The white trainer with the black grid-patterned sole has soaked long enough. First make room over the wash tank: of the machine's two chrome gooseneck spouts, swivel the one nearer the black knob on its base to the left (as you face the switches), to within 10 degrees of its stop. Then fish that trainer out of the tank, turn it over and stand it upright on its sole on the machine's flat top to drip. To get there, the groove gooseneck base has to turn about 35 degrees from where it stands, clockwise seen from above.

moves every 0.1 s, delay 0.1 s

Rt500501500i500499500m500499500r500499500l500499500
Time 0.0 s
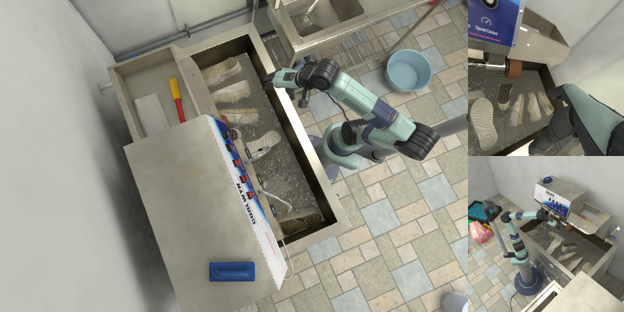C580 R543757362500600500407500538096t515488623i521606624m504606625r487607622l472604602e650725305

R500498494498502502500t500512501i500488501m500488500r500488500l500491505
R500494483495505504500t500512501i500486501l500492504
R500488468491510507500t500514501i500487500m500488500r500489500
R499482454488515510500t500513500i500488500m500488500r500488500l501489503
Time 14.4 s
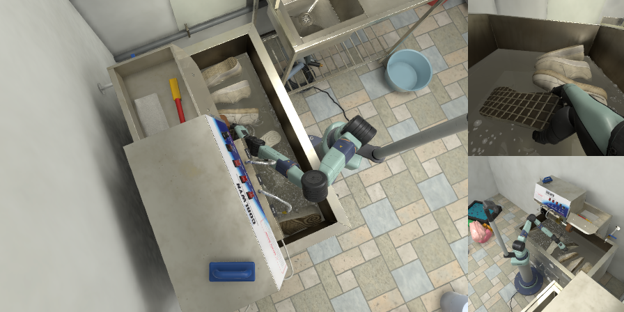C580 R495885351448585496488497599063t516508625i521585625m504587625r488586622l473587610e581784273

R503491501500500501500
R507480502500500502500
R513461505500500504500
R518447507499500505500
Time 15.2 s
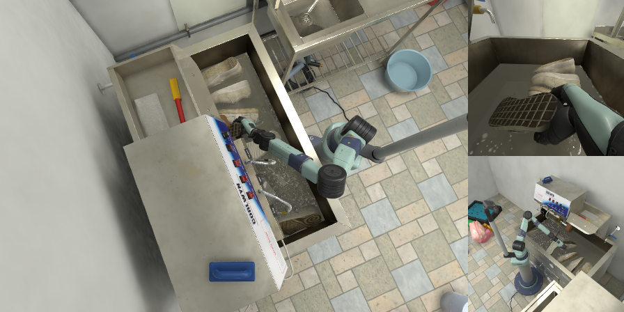C580 R504859355442581496488496599063t512507625i521584626m503586625r488586621l473587610e592764276

R536433508505498506500t505537493i499476496m501485498r500492500
R540435508508496506500
R543438507511496505500m501487498r500492500
R547440507513495505500
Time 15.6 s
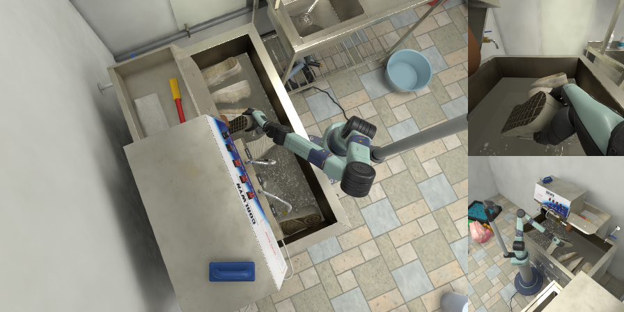C580 R516836358437578499485489598061t513507625i521582626m503584625r487582621l473587610e610750277

R550443505515494504500
R552445505517493504500
R551444503519492503500
R549442501521491503500
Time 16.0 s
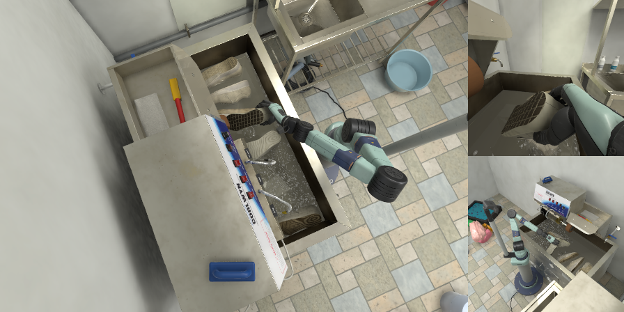C580 R533817360434575507478472593061t514507625i521582626m504584625r487582622l473587610e634746272

R545439496523490504500e577523485
R542437492525488504500
R536436488527487504500t505538493
R530436485528486503500
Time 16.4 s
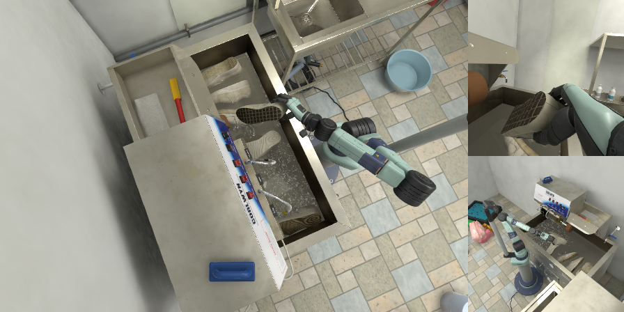C580 R549797360430569518469448579061t514507625i521582626m504583625r487582622l473587610e660752269

R522439481529485503500
R516441479529485503500
R513444479529485502500e538518507
R512445479529485502500e533513511
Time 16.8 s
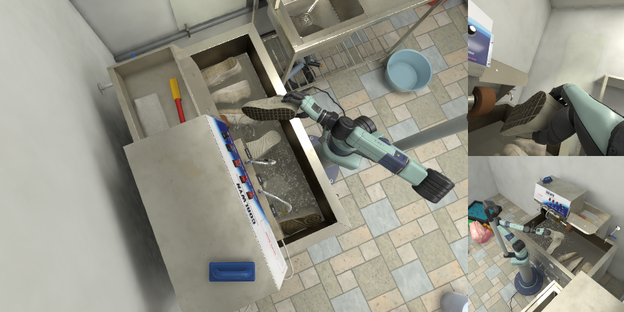C580 R556776354425560527458425551061t516507625i521582626m504583625r487581622l473587610e682759271

R511446478528485502500e531508516
R510446477528485502500e530503520
R509446476528486503500t501539493m501490499r500494499
R507445475529486503500e512503508
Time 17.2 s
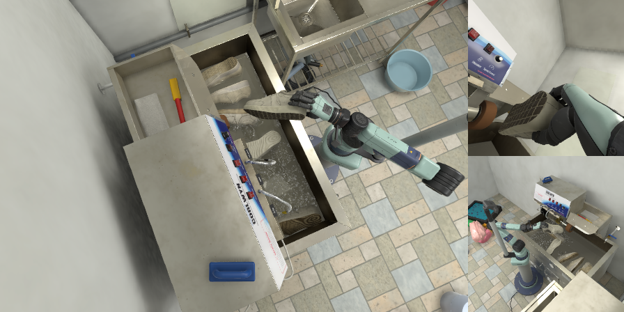C580 R559757347419549531453413516061t516506625i522582626m504583625r487580622l473587610e695762277

R505446473529487503500e503503501
R504446472530487502500e495501495
R502446470530488502500e494497497
R500446468530489503500
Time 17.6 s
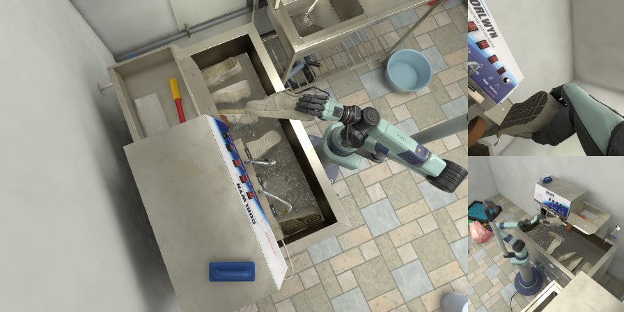C580 R561739338413536533456413478061t516506625i522582626m504583625r487580622l473587610e698762281

R497446466530490504500
R495447464530491504500t499539492e492486506
R492448463530491504500e489484507
R491448462530492505500e487482507
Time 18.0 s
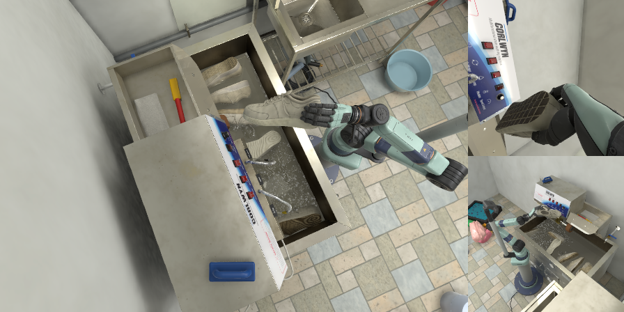C580 R560720326408522533463426444061t517507625i522582626m504583625r487580622l473587610e696758282

R489449461531492505500e485480509
R488450460531493506500e484479509
R487450460531493506500e482478510
R487450460531493506500e480477512
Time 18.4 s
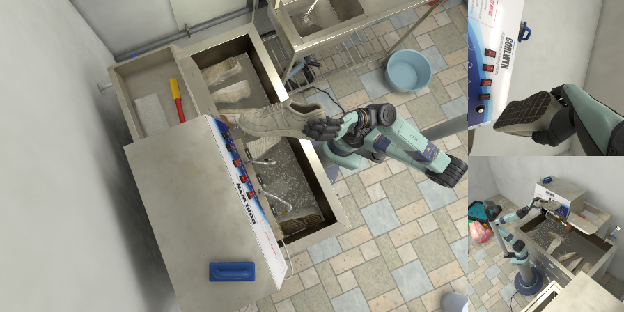C580 R556702313405505530472450418061t517507625i522582626m504583625r487581622l473587610e691752284

R487451462529493505500t498538493r501493499e478476513
R488454463528494505500
R490462470523495505500
R492470477517496504500
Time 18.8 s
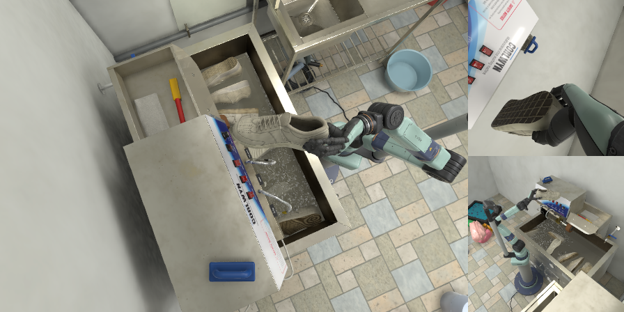C580 R551685299403492522480480404060t517507625i522582626m504583626r487581622l473587610e684744288

R495482487510497503500
hold
R500497498t497538493m500489498r501493499
hold
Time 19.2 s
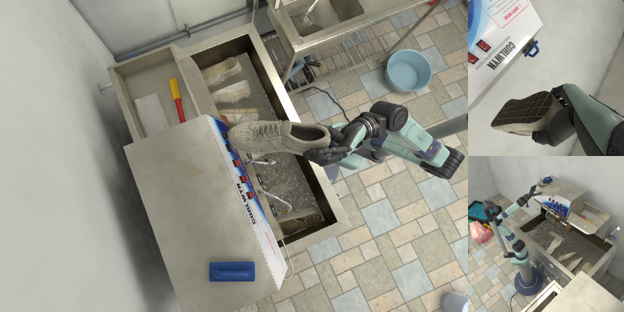C580 R550679295402487517484491402060t517507625i522582626m504583626r487581622l473587610e679740291

hold
R491502494
R480505486
R465508476t496538493m501489498r502493499
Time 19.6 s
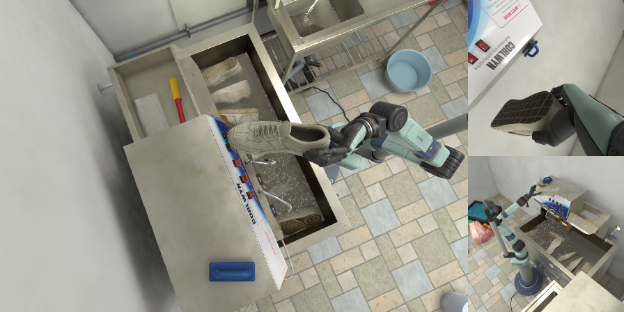C580 R549680293402487517484491402060t516507625i522582626m504583626r487581622l473587610e679740291

R457510468
R449512463e471489500
R446513461
R444514460
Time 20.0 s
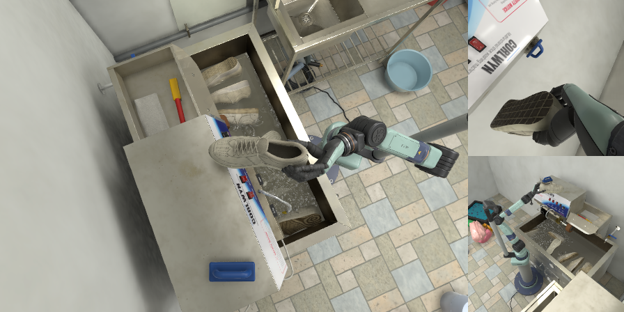C580 R534683283402487517484491402060t515507625i522582626m504583626r488581622l473587610e673737291

R444513460
R444513459e455494495
R444513461
R445515467
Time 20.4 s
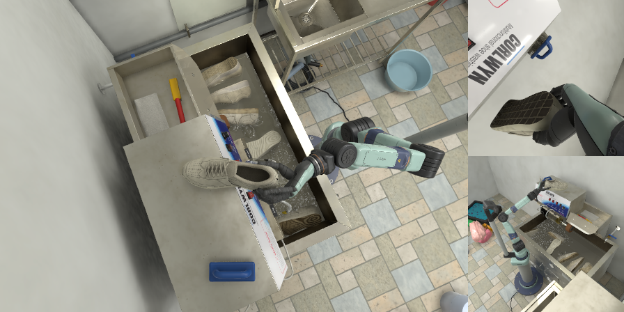C580 R515688269402487518483491402060t515507624i522582626m504583626r488581622l473587610e659733291

R446516476
R450517488
R455518497
R464521503500500500500
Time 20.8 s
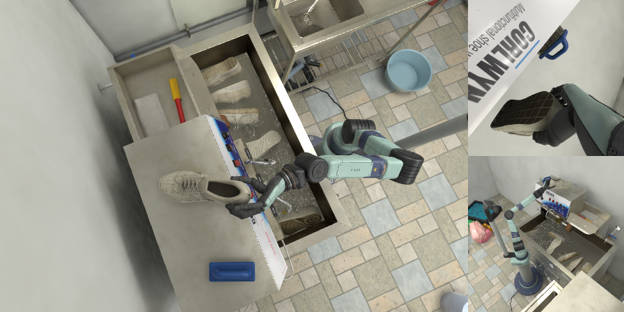C580 R497694261402487518483491402060t515507625i522582626m504583626r488581622l473587610e642735286

R473523504500500498500
R486524503499500496500
R496523501499500494500
R503518500499500493500
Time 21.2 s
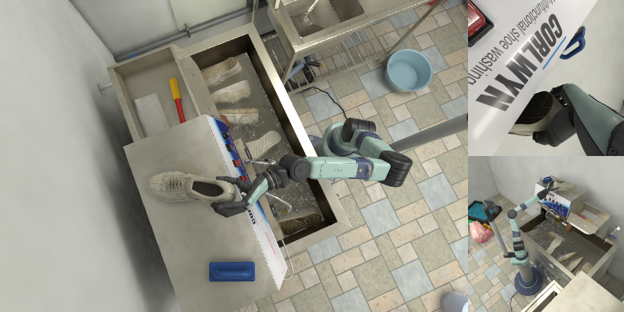C580 R488702262402490518483491402060t515507624i522582626m504583626r488581622l473587610e634737284

R503512500499500493500
R502507500
Rt500538493r500494500
R500502500
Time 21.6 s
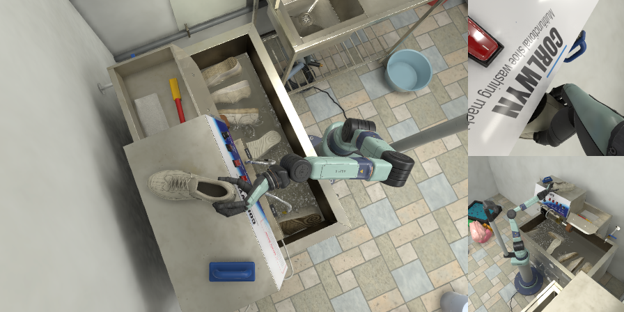C580 R489706262402497518483491402060t514507624i522581626m504583625r488581621l473587610e635736284

hold
hold
hold
hold
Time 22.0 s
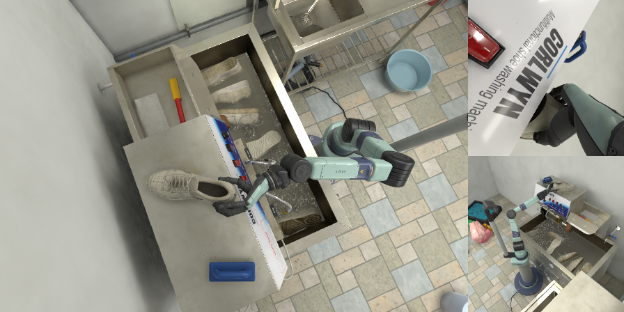C580 R489706262402497518482491402060t514507624i521581626m504583625r488581622l473587610e635736284

R500502500
R500504500
R500506500
R499507499
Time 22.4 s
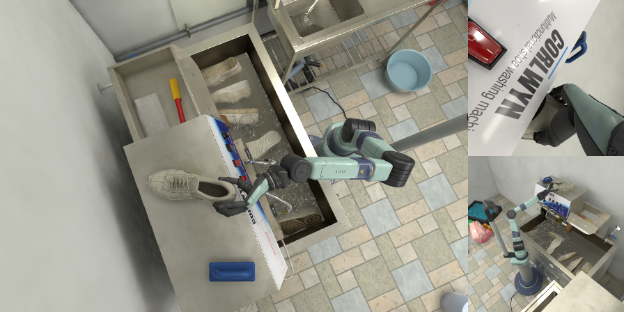C580 R489707262402497518482491402060t514507624i521581626m504583625r488581622l473587610e636736284

R499508499t502538493
R499508499
R500500499500500500500
R500499499
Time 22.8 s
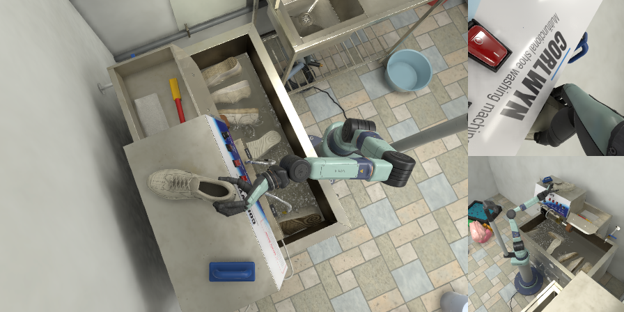C580 R489708262402496518482490402060t512507624i520581626m503583625r487581622l473587610e636736284

R500499499501500499500
hold
hold
hold
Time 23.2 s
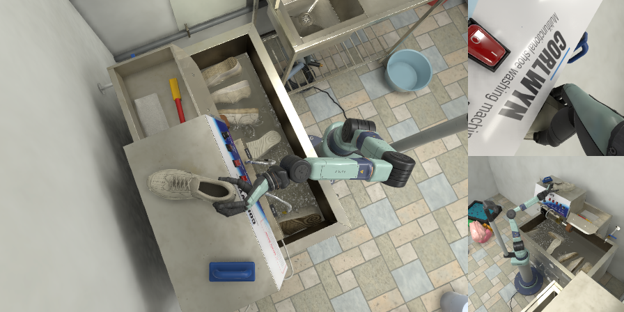C580 R489708262402496518482491402060t514507624i521581626m504583625r488581622l473587610e636737284

R500500500500499498500t502529496i499483497m500492499r500495500
Rt501510500i500494500m500497500r500498500
Rt500499500i500501500m500501500r500501500
Rt500498500i500503500m500503500r500504500l500503499
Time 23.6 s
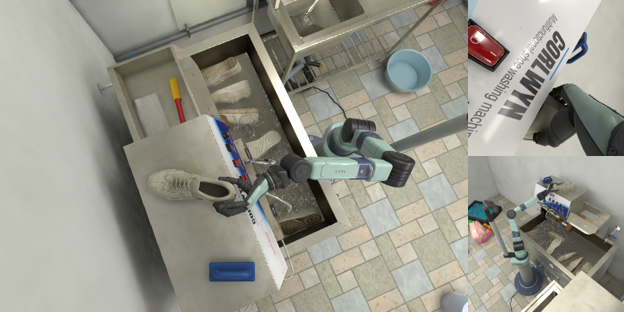C580 R489708262402498518482491402063t514505624i521582626m503583625r488581622l473587610e636736284

Rt500497500i500505500m500505500r500505500l500505498
Rt501487500i500515500m501516500r500519499l500511496
Rt502487499i500518499m501515500r500515500l500508497
Rt502493499i500510499m500509500l499507497
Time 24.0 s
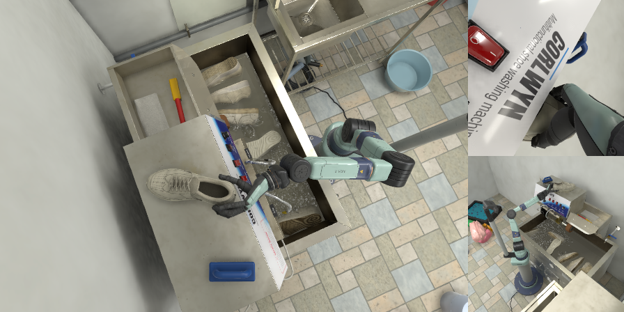C580 R489708262402498518483491402086t514494625i521594626m504595626r488595622l473593608e636736284

R501500499t501496498i500507498m500508499r500508500l499508496
R509499498t500497499i500505499m500506500r500507500
R519498496l499507496
R533495494
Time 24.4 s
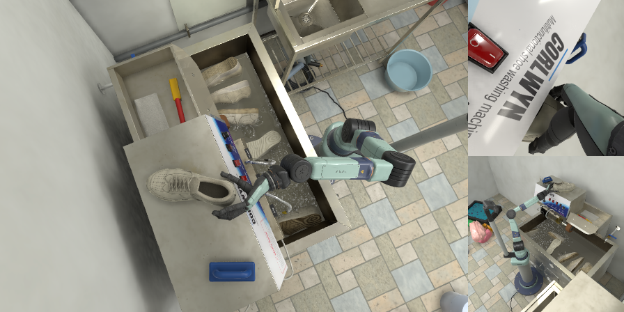C580 R491708262402498518483491402096t515488623i521606624m504606625r488606622l472601604e636736284

R543495492
R552493490
R555493490
R553493490l499504498
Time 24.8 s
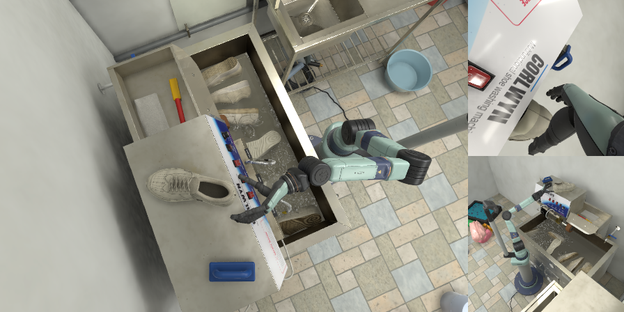C580 R505706259402498517483491402096t515487623i521606624m504606626r488606622l473601604e649735286

R547494491
R537495493
R527496495
R516498497
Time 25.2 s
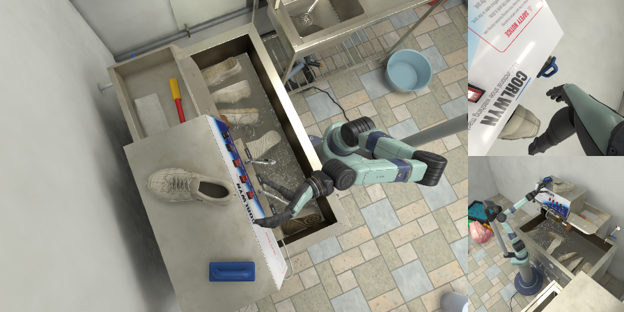C580 R521704256402498517483491402096t515487623i521606624m504606626r488606622l472604602e664738285

hold
hold
hold
hold
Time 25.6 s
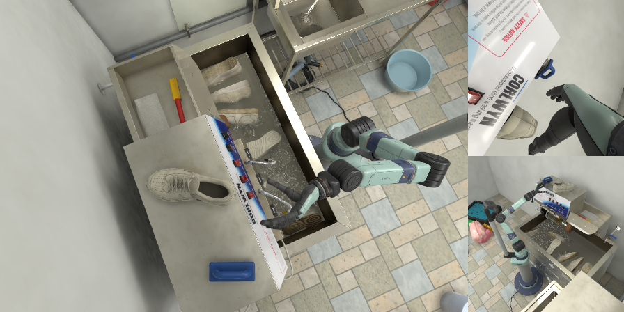C580 R524703256402498518483491402096t515487623i521606624m504606626r488606622l472605602e667740284

hold
hold
hold
hold
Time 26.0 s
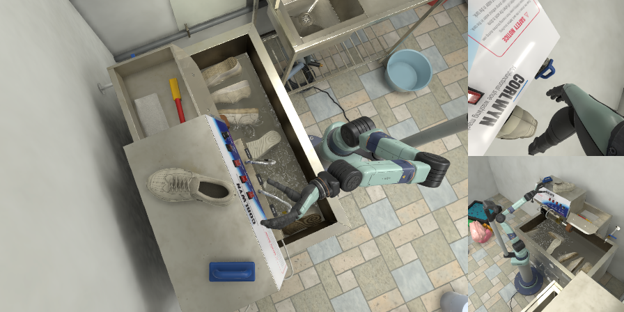C580 R524703256402498518483491402096t515487623i521606624m504606626r488606622l472605602e667740284

hold
hold
hold
hold
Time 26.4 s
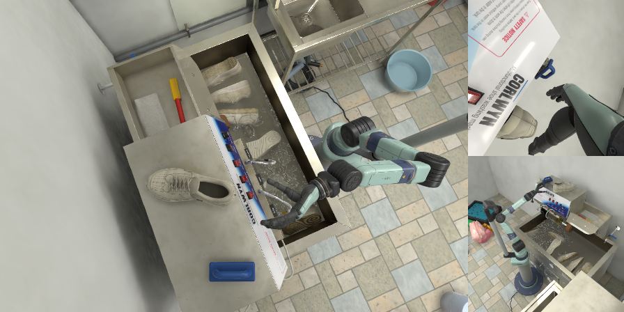C580 R524703256402498518483491402096t515487623i521606624m504606626r488606622l472605602e667740284

hold
hold
hold
hold
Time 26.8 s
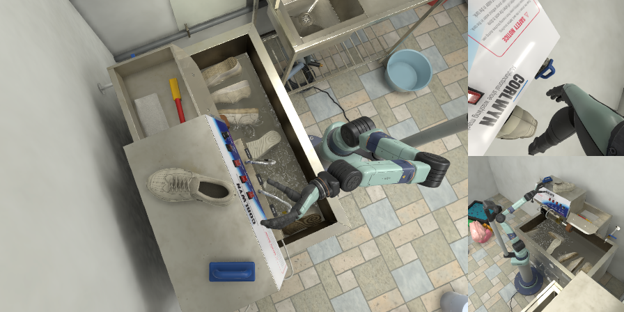C580 R524703256402498518483491402096t515487623i521606624m504606626r488606622l472605602e667740284

hold
hold
hold
hold
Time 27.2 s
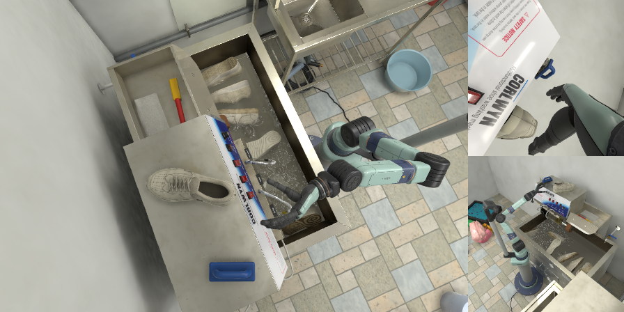C580 R524703256402498518483491402096t515487623i521606624m504606626r488606622l472605602e667740284

hold
hold
hold
hold
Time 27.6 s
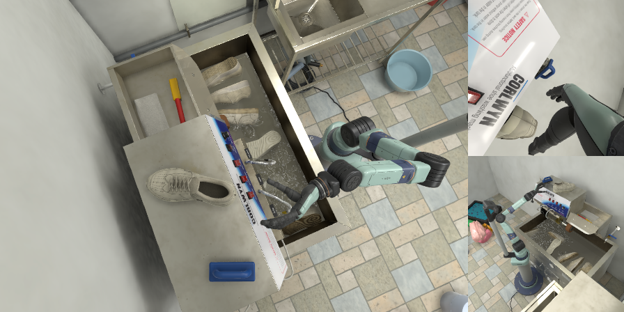C580 R524703256402498518483491402096t515487623i521606624m504606626r488606622l472605602e667740284

hold
hold
hold
hold
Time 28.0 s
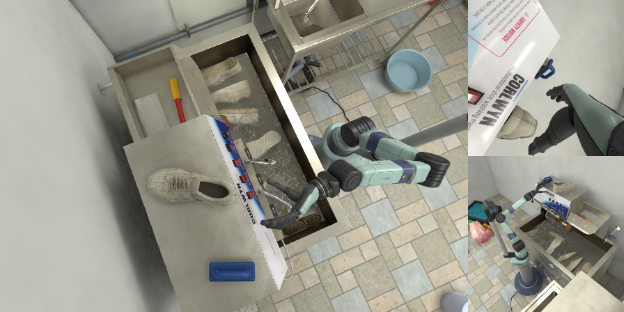C580 R524703256402498518483491402096t515487623i521606624m504606626r488606622l472605602e667740284

hold
hold
hold
hold
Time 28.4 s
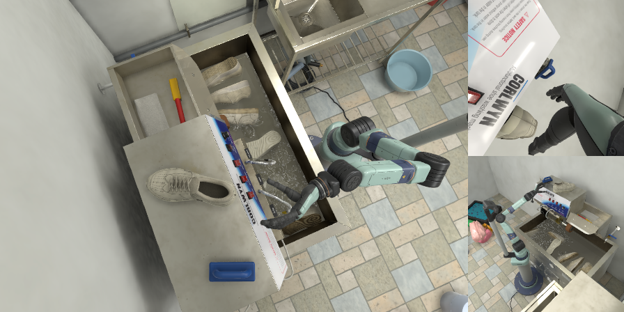C580 R524703256402498518483491402096t515487623i521606624m504606626r488606622l472605602e667740284

hold
hold
hold
hold
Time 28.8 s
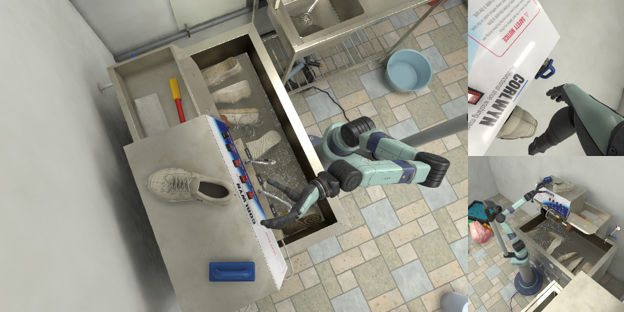C580 R524703256402498518483491402096t515487623i521606624m504606626r488606622l472605602e667740284

hold
hold
hold
hold
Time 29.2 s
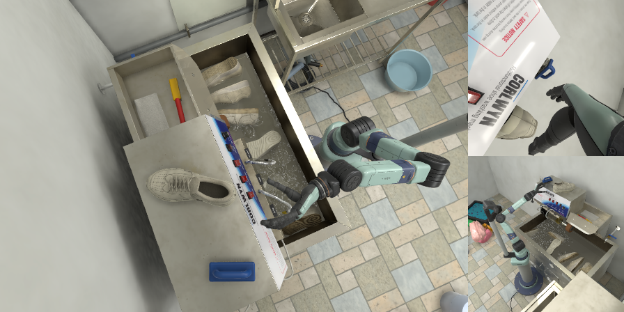C580 R524703256402498518483491402096t515487623i521606624m504606626r488606622l472605602e667740284

done
